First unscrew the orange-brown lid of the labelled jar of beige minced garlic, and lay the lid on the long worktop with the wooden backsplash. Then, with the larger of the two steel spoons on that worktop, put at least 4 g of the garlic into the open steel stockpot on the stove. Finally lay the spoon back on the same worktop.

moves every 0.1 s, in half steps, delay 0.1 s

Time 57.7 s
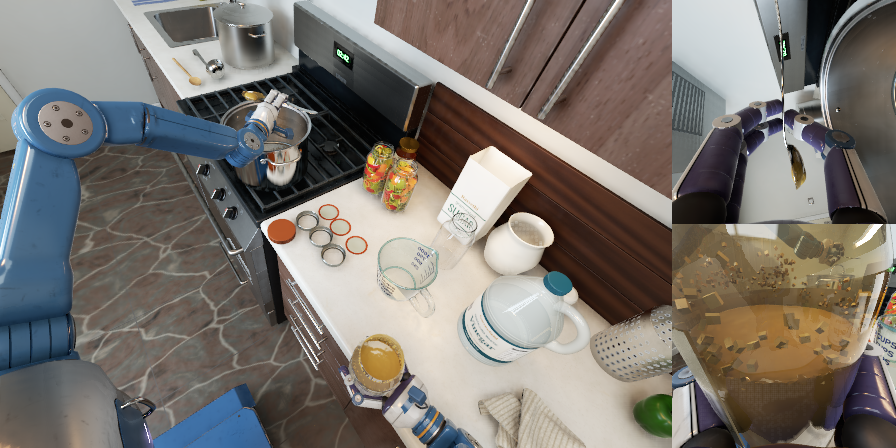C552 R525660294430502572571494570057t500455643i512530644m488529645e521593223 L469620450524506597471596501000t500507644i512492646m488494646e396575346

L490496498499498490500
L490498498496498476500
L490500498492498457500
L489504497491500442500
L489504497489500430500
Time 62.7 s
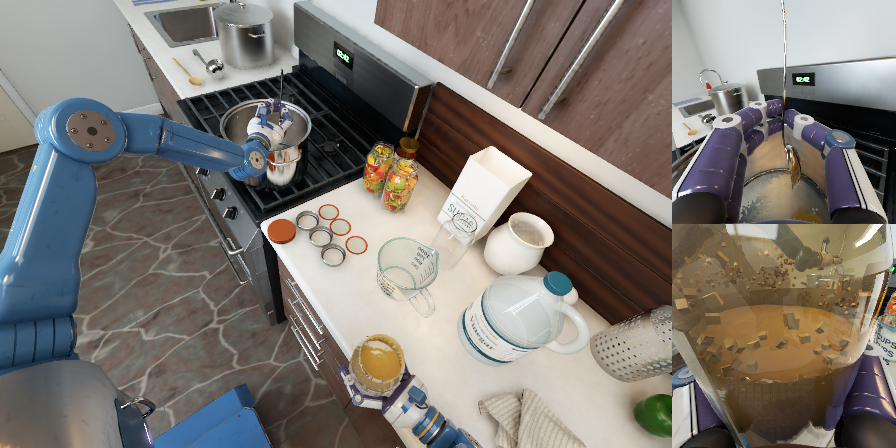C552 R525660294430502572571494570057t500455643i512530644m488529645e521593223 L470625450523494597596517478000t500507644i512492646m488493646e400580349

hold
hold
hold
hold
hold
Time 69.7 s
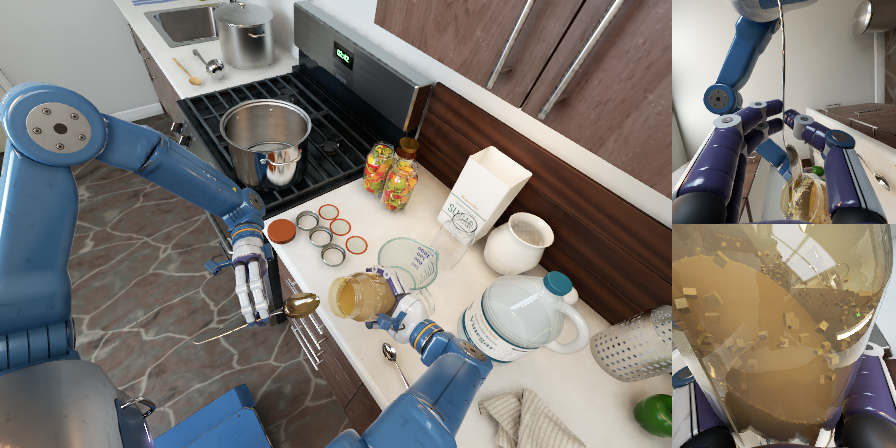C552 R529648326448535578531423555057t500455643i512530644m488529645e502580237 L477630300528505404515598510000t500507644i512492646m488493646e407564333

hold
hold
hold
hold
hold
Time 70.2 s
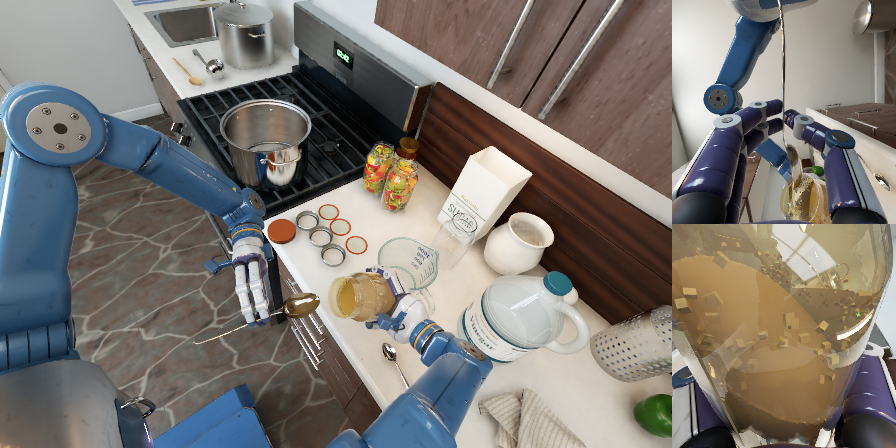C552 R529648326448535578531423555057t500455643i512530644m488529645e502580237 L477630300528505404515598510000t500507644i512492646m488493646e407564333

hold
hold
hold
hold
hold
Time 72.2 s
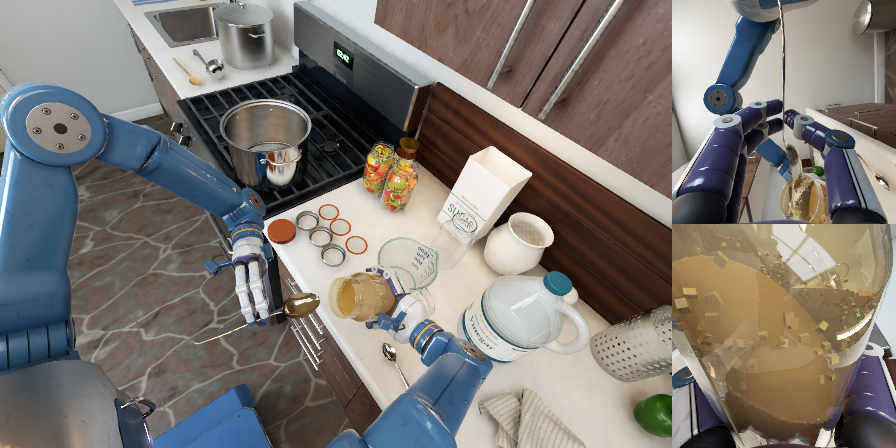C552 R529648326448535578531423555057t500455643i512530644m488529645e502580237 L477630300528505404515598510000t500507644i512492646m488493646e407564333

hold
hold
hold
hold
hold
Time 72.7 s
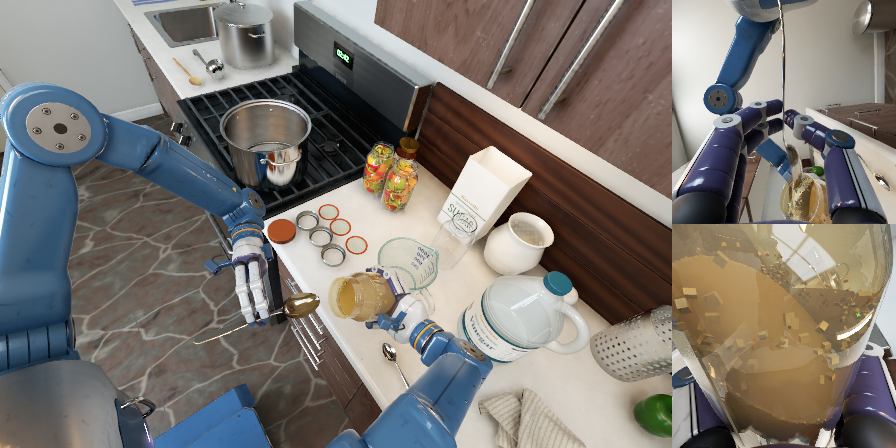C552 R529648326448535578531423555057t500455643i512530644m488529645e502580237 L477630300528505404515598510000t500507644i512492646m488493646e407564333

hold
hold
hold
hold
hold
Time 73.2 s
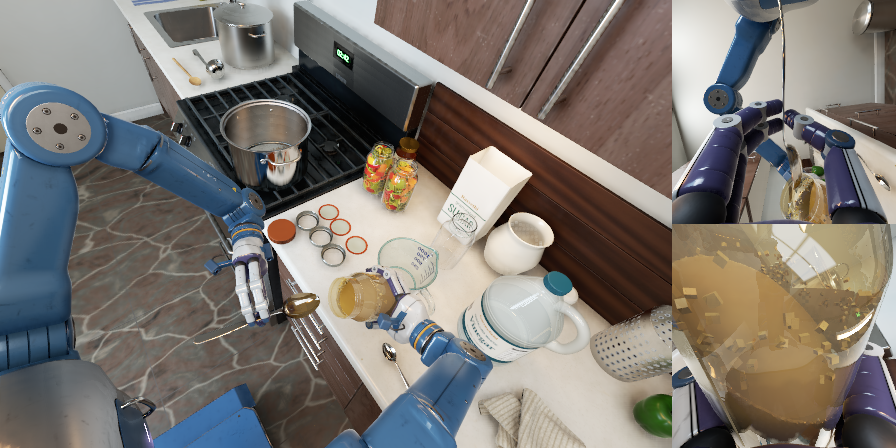C552 R529648326448535578531423555057t500455643i512530644m488529645e502580237 L477630300528505404515598510000t500507644i512492646m488493646e407564333

Lt500492497i500509496m500509495
hold
hold
hold
hold
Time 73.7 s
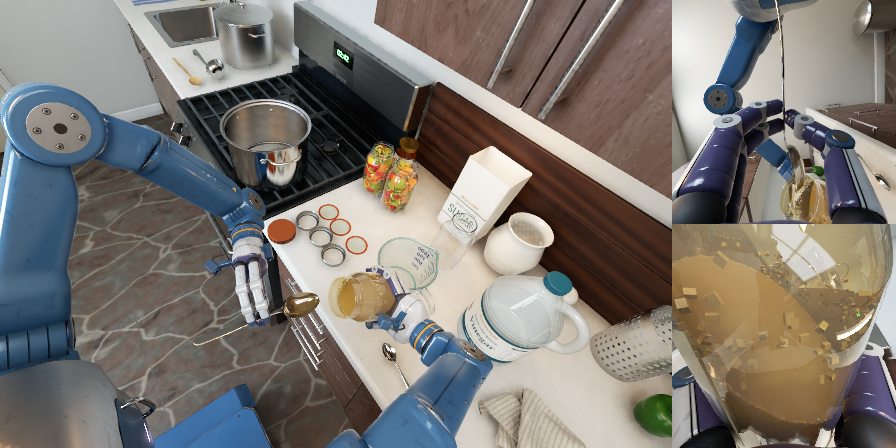C552 R529648326448535578531423555057t500455643i512530644m488529645e502580237 L477630300528505404515598510000t500508645i512492646m488494645e407564333

hold
hold
hold
hold
Lt500491496m500507497
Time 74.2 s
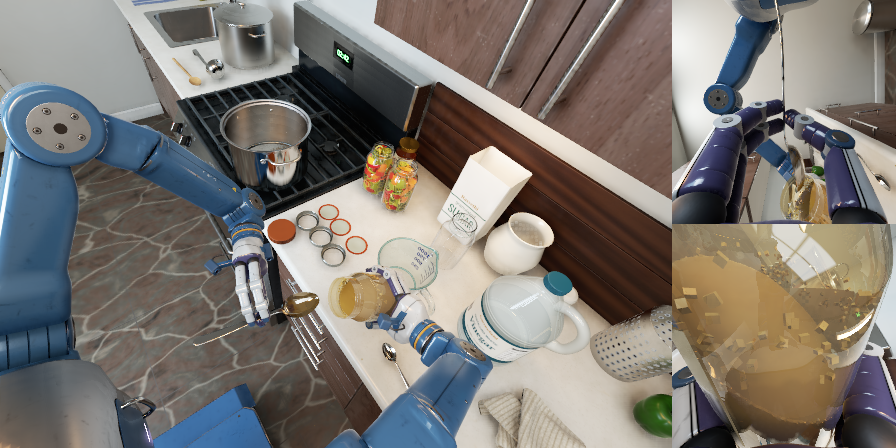C552 R529648326448535578531423555057t500455643i512530644m488529645e502580237 L477630300528505404515598510000t500508645i512492646m488494645e407564333

hold
hold
hold
hold
hold
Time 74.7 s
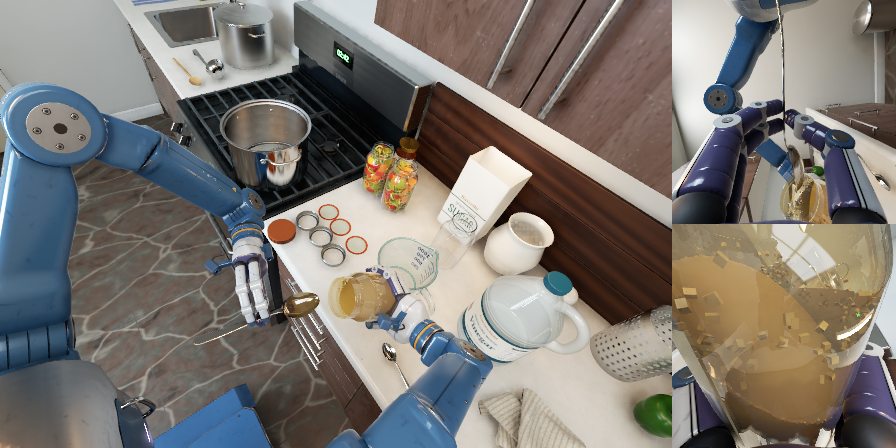C552 R529648326448535578531423555057t500455643i512530644m488529645e502580237 L477630300528505404515598510000t500508645i512492646m488494645e407564333

hold
hold
hold
hold
hold
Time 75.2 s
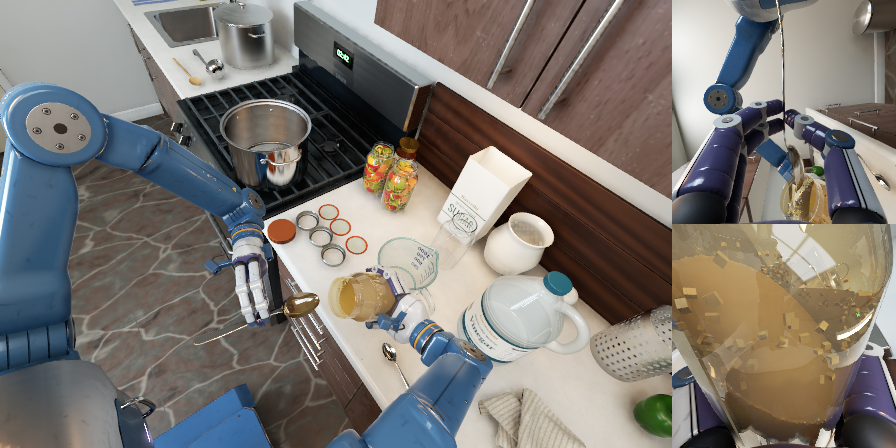C552 R529648326448535578531423555057t500455643i512530644m488529645e502580237 L477630300528505404515598510000t500508645i512492646m488494645e407564333

hold
hold
hold
hold
L503498503500500503500
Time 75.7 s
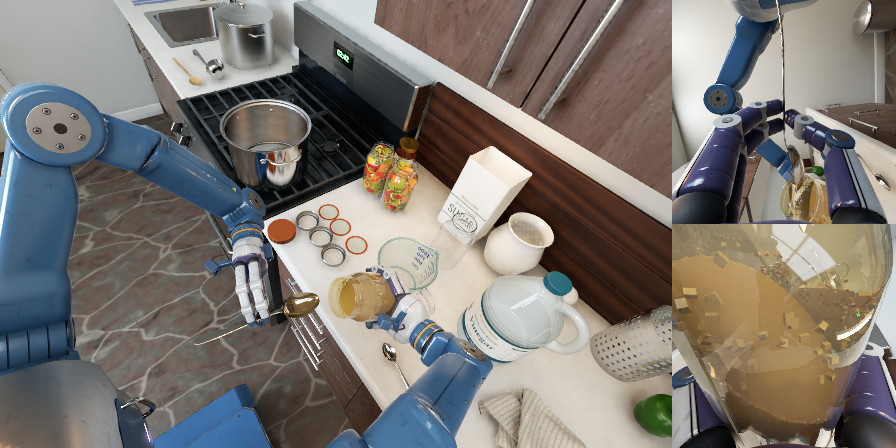C552 R529648326448535578531423555057t500455643i512530644m488529645e502580237 L477630300528505404515598510000t500508645i512492646m488494645e407564333

L514498506499500504500
L528498509497502506500
L537498512497502508500
L541498513498502510500
R494494497 L538496513497500508500t500490495i500508496m500507497
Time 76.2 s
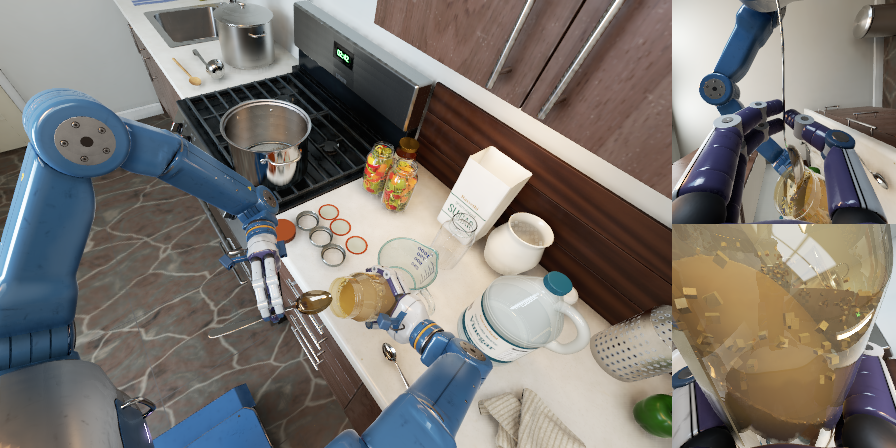C552 R529648326448535578531423555057t500455643i512530644m488529645e502580237 L484630303526505404510599508000t500508645i512492646m488494645e415565331

L532496510496500510500
L527496510494500514500
L527496510494500517500
L525496509494498517500
L523498506494498517500
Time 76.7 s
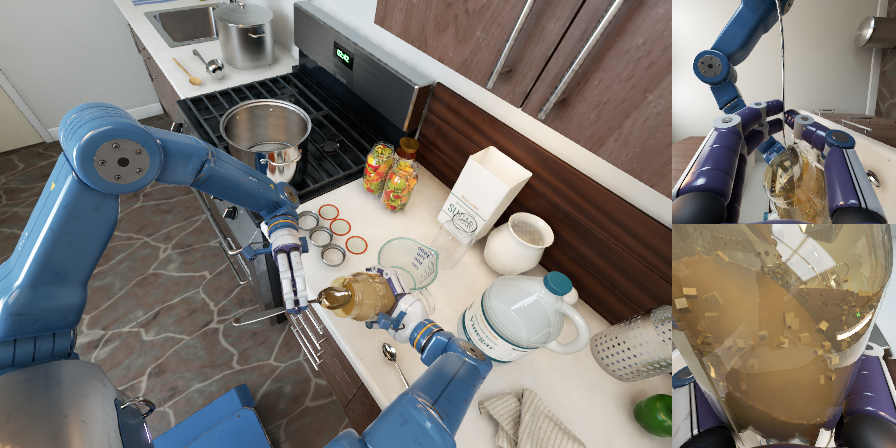C552 R529648326448535578531423555057t500455643i512530644m488529645e502580237 L493629306524504403498600504000t500508644i512492646m488494646e425568328

L518498505494498514500
L515502505494498514500
L511504503494498514500
L510504504496498513500
L508506503497500508500
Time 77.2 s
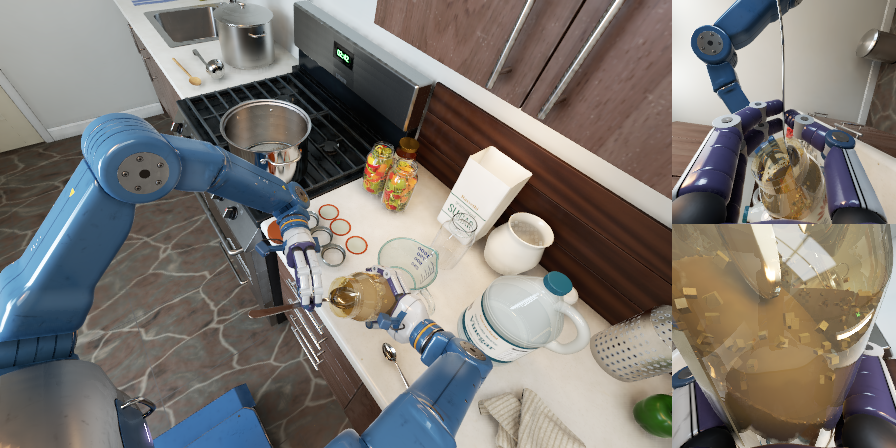C552 R529648326448535578531423555057t500455643i512530644m488529645e502580237 L498630308525503403485599499000t500508644i512492646m488494646e431572328

L508508503499500504500
L507510502
L507510502
L507510502
L507508502501498496500
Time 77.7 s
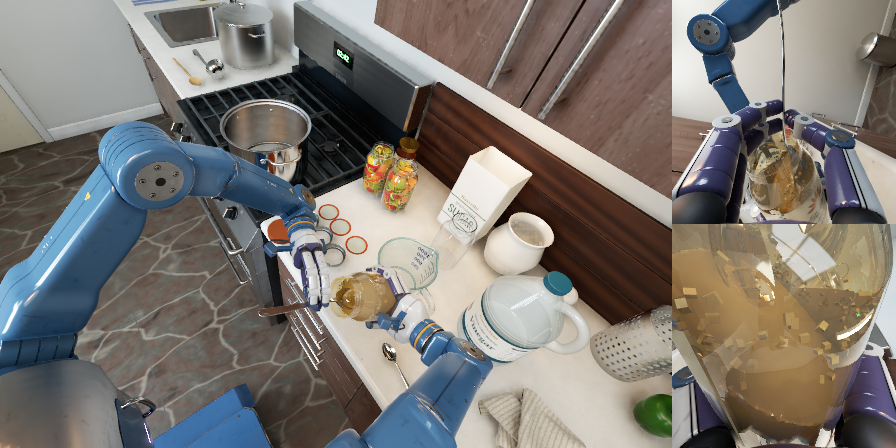C552 R529648326448535578531423555057t500455643i512530644m488529645e502580237 L502633309524502403482598498000t500507644i512492646m488494646e434575328

L507508502503498492500
L507506502504500487500
L504504501506500486500
L499502499506500483500
L493498496507498482500
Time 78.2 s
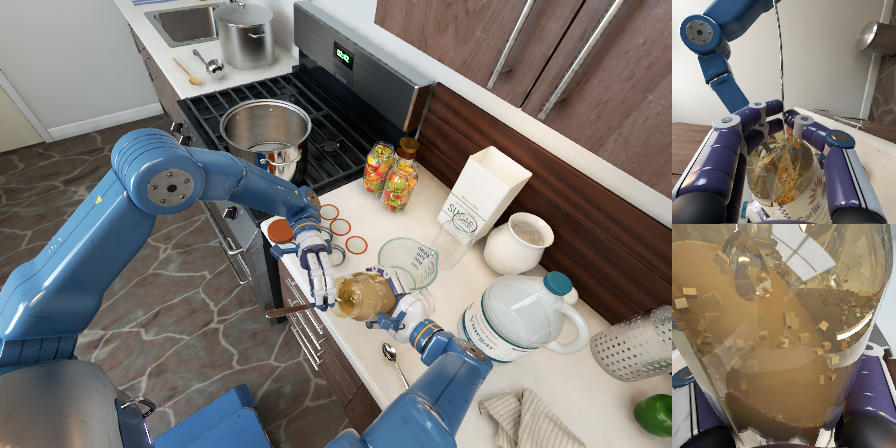C552 R529648326448535578531423555057t500455643i512530644m488529645e502580237 L504636310525503403490600501000t500508644i512492646m488494646e437578329

L490496496507498482500
L490494496507500482500
L490496496507500482500
L493496496507500482500
L492496497507500482500
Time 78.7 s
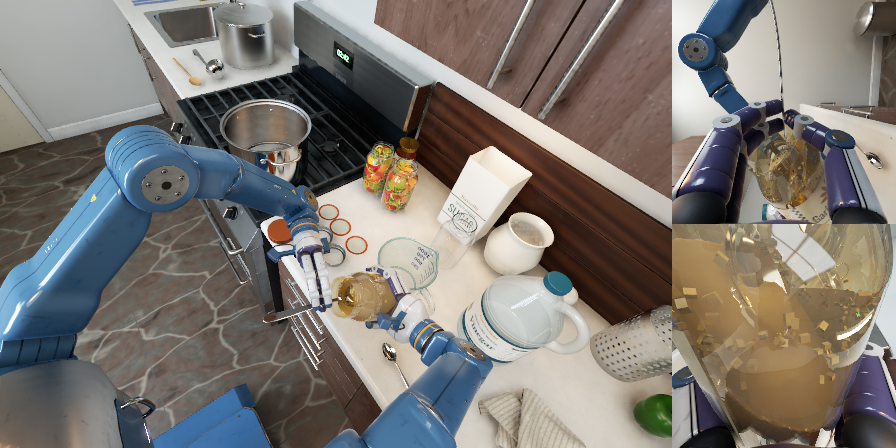C552 R529648326448535578531423555057t500455643i512530644m488529645e502580237 L503635310525505403507600507000t500508644i512491646m488494646e436577328

L490494496507500482500
L486494494506500483500
L482492493504500487500
L476492490503500492500
L469490488503498494500
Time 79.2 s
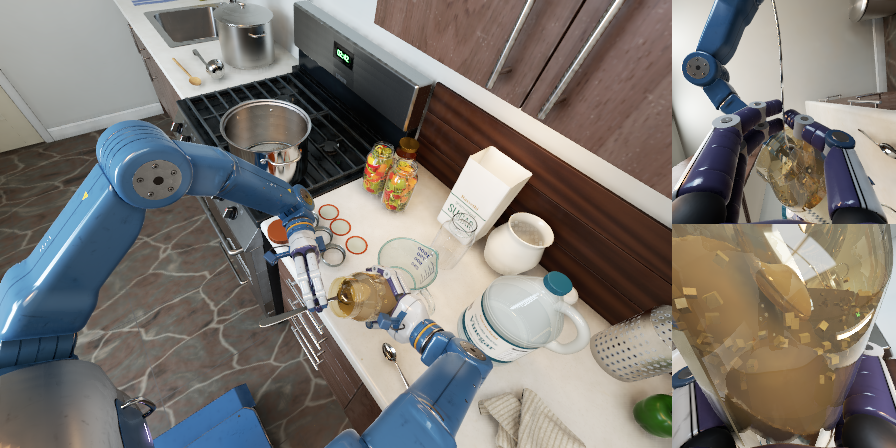C552 R529648326448535578531423555057t500455643i512530644m488529645e502580237 L501635309526506404520597511000t500507644i512491646m488494646e434575328

L463488485
L461486485
L465488487
L472492488
L483494494
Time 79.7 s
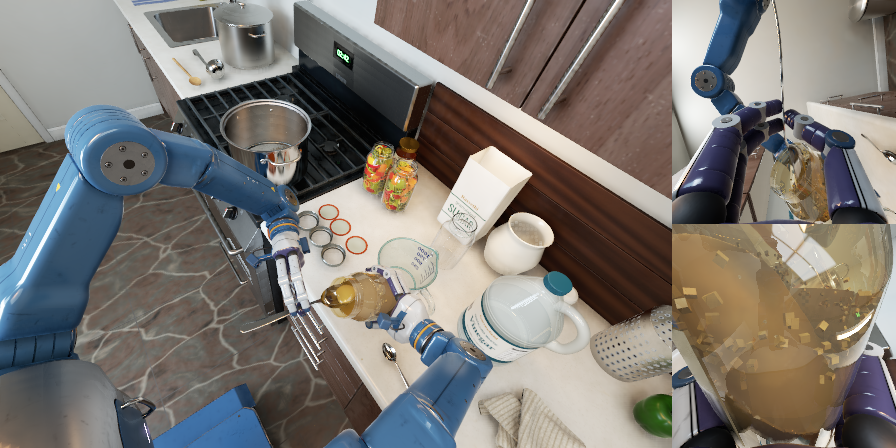C552 R529647326448535578531423555057t500455643i512530644m488529645e502580237 L493632306527506404522597512000t500507644i512491646m488494646e427570329

L492496497500502500500
hold
hold
L494498497
hold
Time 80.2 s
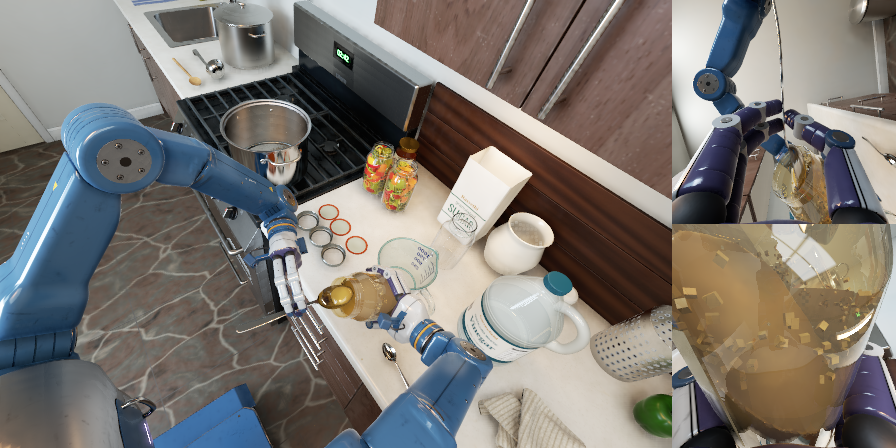C552 R529648326448535578531423555057t500455643i512530644m488529645e502580237 L492632306526506404522597512000t500507644i512491646m488494646e426569329

hold
Lm500506497
hold
hold
hold
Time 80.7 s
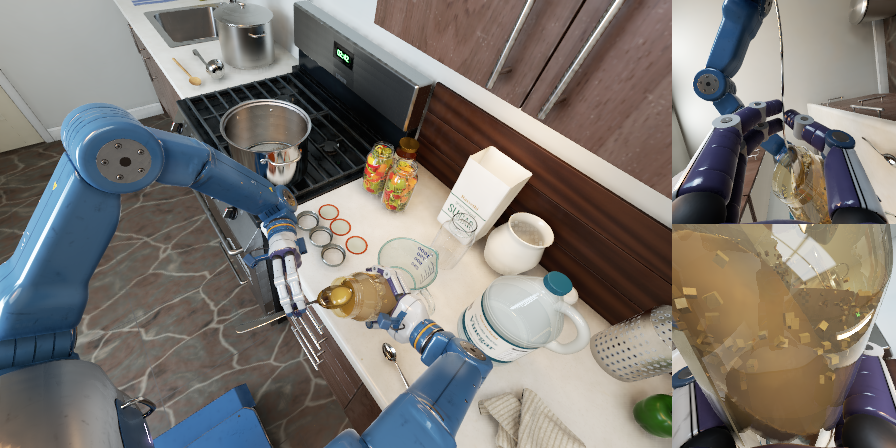C552 R529648326448535578531423555057t500455643i512530644m488529645e502580237 L492632306526506404522597512000t500507644i512492646m488494646e425569329

hold
hold
hold
hold
hold
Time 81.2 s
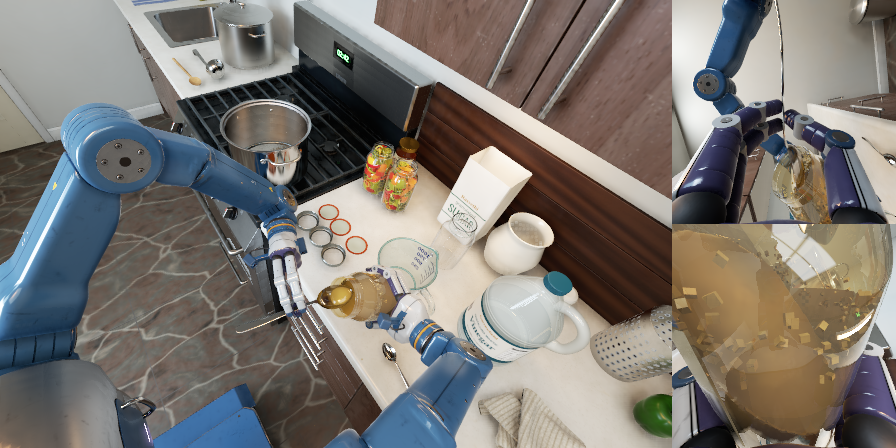C552 R529648326448535578531423555057t500455643i512530644m488529645e502580237 L492632306526506404522597512000t500507644i512492646m488494646e425569329

hold
hold
hold
hold
hold
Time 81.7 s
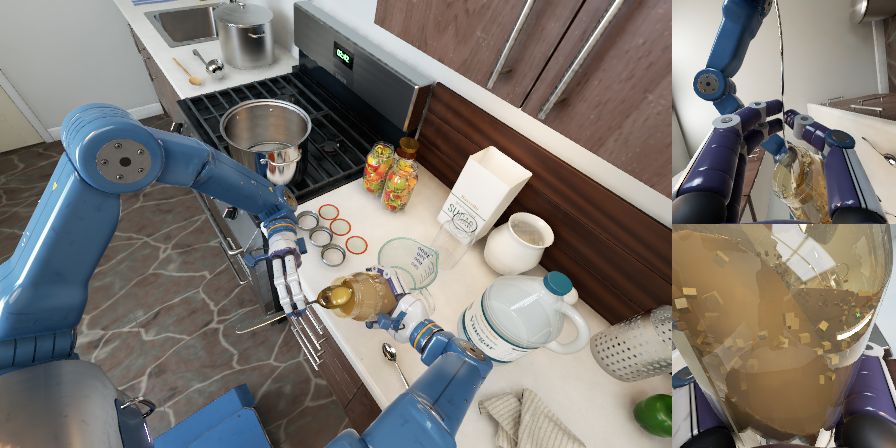C552 R529648326448535578531423555057t500455643i512530644m488529645e502580237 L492632306526506404522597512000t500507644i512492646m488494646e425569329

hold
hold
hold
hold
hold
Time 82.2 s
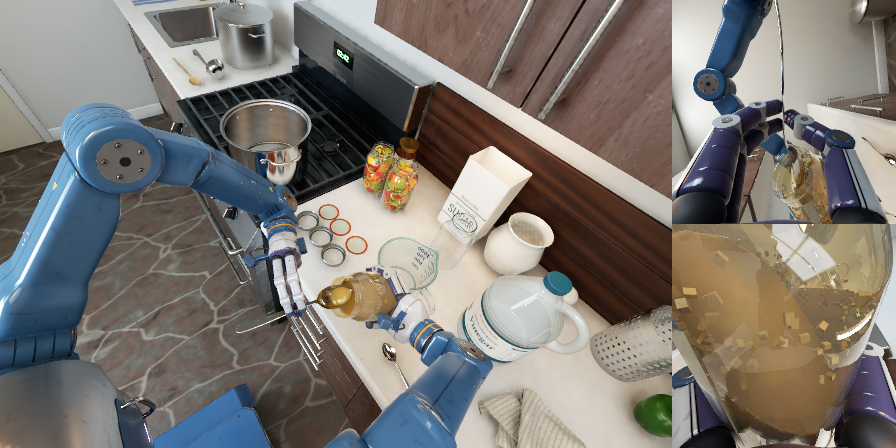C552 R529648326448535578531423555057t500455643i512530644m488529645e502580237 L492632306526506404522597512000t500507644i512492646m488494646e425569329

hold
hold
hold
hold
hold
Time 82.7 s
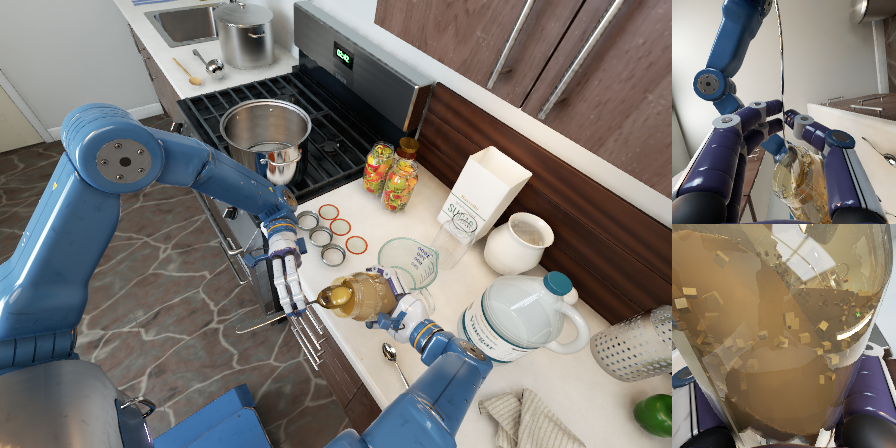C552 R529648326448535578531423555057t500455643i512530644m488529645e502580237 L492632306526506404522597512000t500507644i512492646m488494646e425569329

hold
hold
hold
L492496497
L486496494501498499500
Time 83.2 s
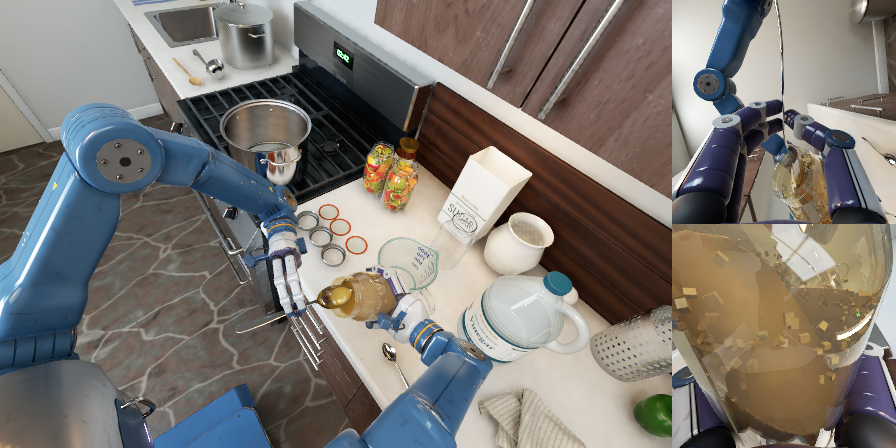C552 R529648326448535578531423555057t500455643i512530644m488529645e502580237 L492632306526506404522597512000t500507644i512492646m488494646e425569329

L475496491
L466496488503498497500
L458492485
R494494494 L455492482503500497500
R495496489499500501500 L459492489503498497500
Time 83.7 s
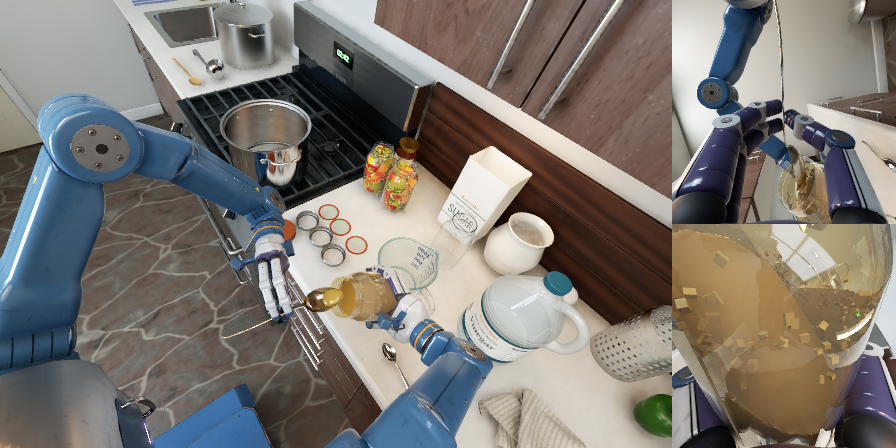C552 R529648326448535578531423555057t500455643i512530644m488529645e502580237 L485632303527507404523596513000t500507644i512492646m488494646e419566330

R496500482497500506500 L466494499503496497500
R499508473494500514500 L481492515501492499500
R501514463491500520500 L495490530501488499500
R504518452490500527500 L509490544501484499500
R504518446487500529500 L517488553500480500500
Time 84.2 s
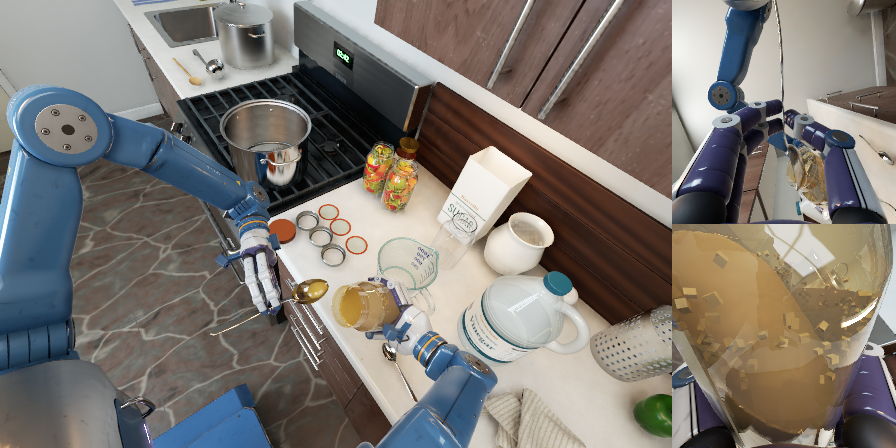C552 R530650320444532577539429558057t500455643i512530644m488529645e505581235 L481630307533507406524596516000t500507644i512492646m488494646e408566335

R505520445488500531500 L526486564500474500500
R502516448487500529500 L534484573501468501500
R498514455488500528500 L542484581501460501500
R494510462488500528500 L549482589500454500500
R489508466490500527500 L552482594500450500500
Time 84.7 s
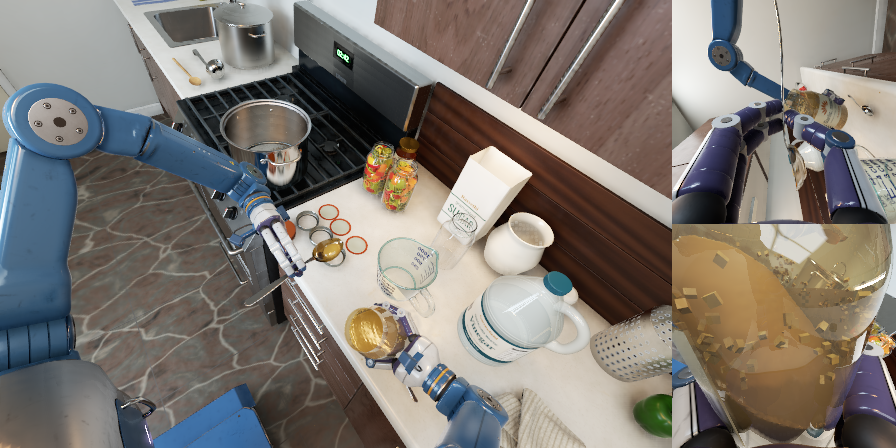C552 R531655308437523574556448564057t500455643i512530644m488529645e513585229 L492627325557508418518596522000t500507644i512492646m488494646e400569341

R486504469490498524500 L551482596500450500500
R485502470490498524500 L546482600500448500500
R485504473488500525500 L538484603501448499500
R485504473490500524500 L528486604501448499500
R485504473490500524500 L522486609500446500500
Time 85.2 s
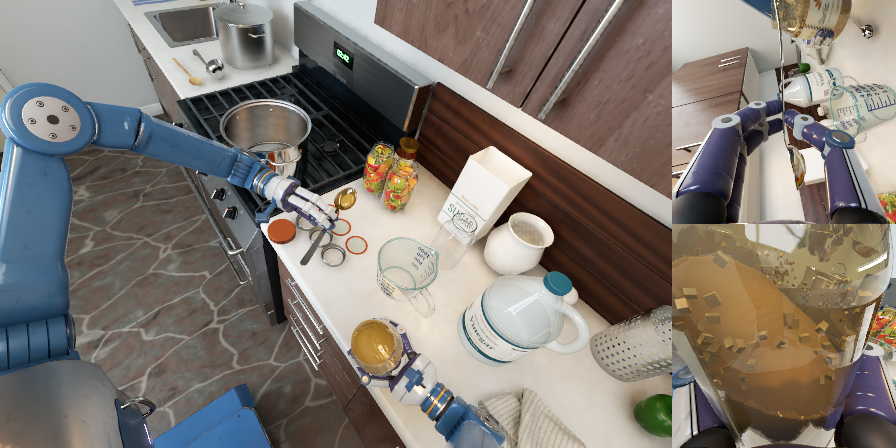C552 R529658301432514572566468568057t500455643i512530644m488529645e517589226 L506624352586507449508596528000t500507644i512492646m488494646e395572344

R485502473490500524500 L518486608501448501500
R485504473490500524500 L516486609501446501500
R486504474491500522500 L511486609500446500500
R488502479493500518500 L502488609500446500500
R490498484494500514500 L490492607501446501500
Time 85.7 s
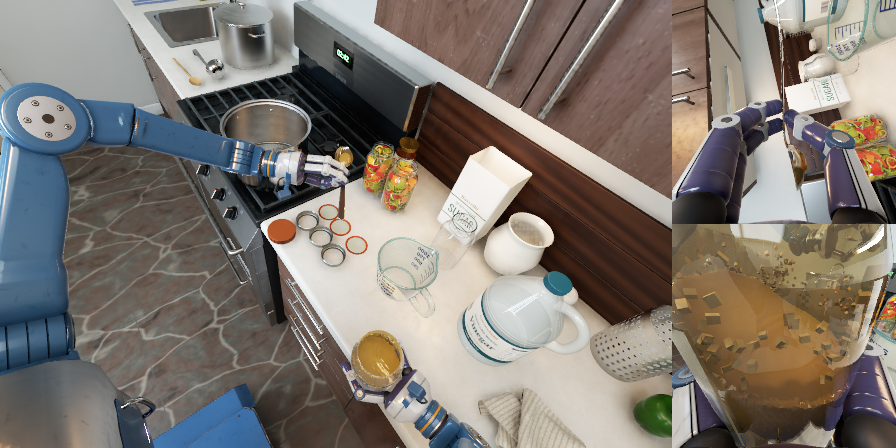C552 R526659295431505572571488569057t500455643i512530644m488529645e520591223 L513621381599507491495596528000t500507644i512492646m488494646e393573345

R492498489 L475492610501444501500
R493498493497500503500 L463494608500444500500t500489495m500506498
L454494608500444500500
L450496607501444501500
L449494602501444501500
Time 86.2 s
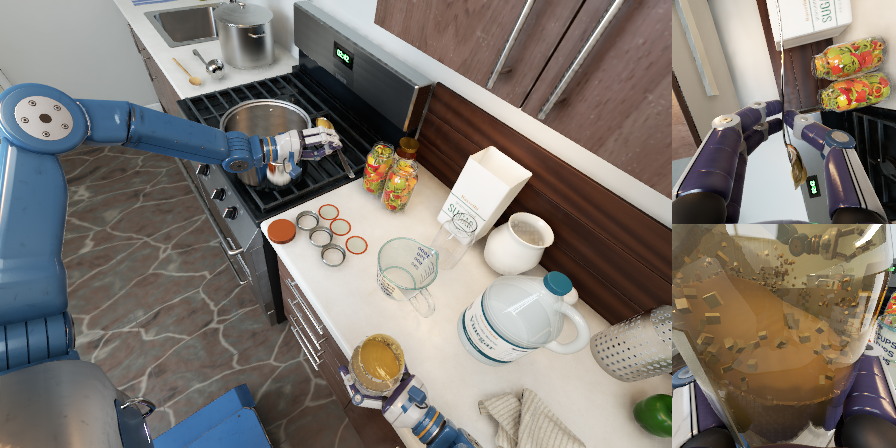C552 R525660294430502572571494570057t500455643i512530644m488529645e521592223 L507620410593508537483596523000t500507644i512491646m488493646e391574346

L443494591501444501500
L435496582501444501500
L424496571501444501500
L415496565501444501500
L408498558501444501500
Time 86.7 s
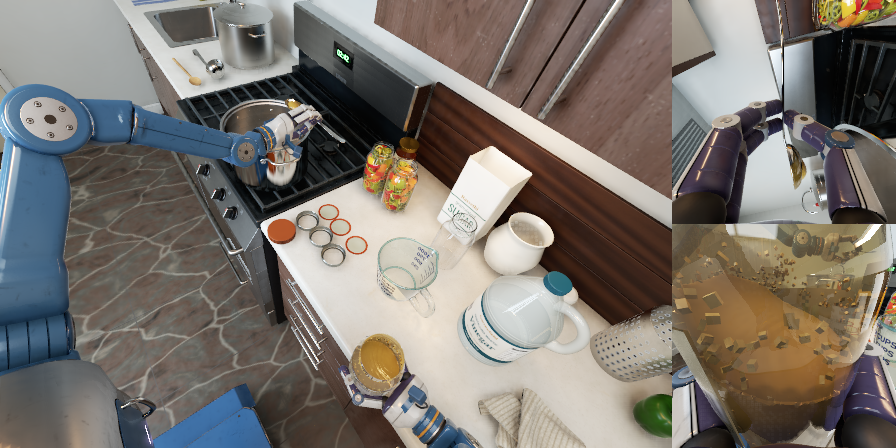C552 R525660294430502572571494570057t500455643i512530644m488529645e521592223 L492620434567507574475596513000t500507644i512491646m488493646e392575346

L407498556501444501500
L413498551500448503500
L423498544500454503500
L441498531501466501500
L459496518501478501500
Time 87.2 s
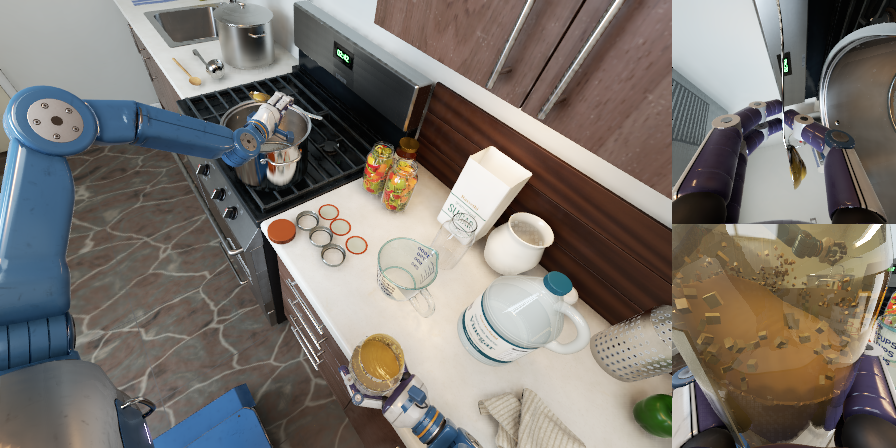C552 R525660294430502572571494570057t500455643i512530644m488529645e521592223 L472620448531508595471596502000t500507644i512491646m488493646e393575346

L476496507500488500500
L486496500499494501500
hold
hold
hold
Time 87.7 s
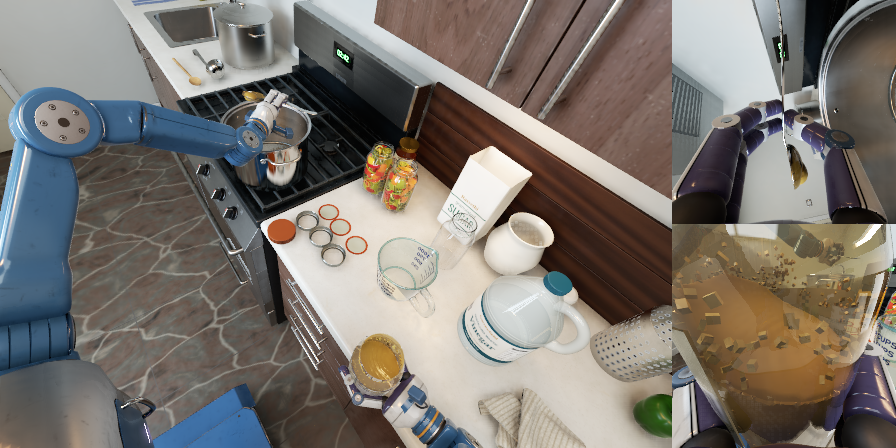C552 R525660294430502572571494570057t500455643i512530644m488529645e520592223 L470620450524508597471596499000t500507644i512491646m488493646e395575346

hold
hold
hold
hold
hold
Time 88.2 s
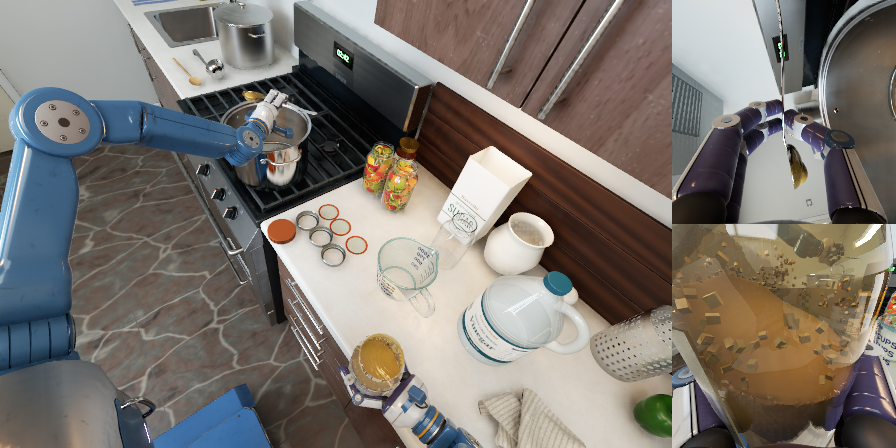C552 R525660294430502572571494570057t500455643i512530644m488529645e521592223 L469620450524508597471596499000t500507644i512491646m488493646e395575346

hold
hold
hold
hold
hold
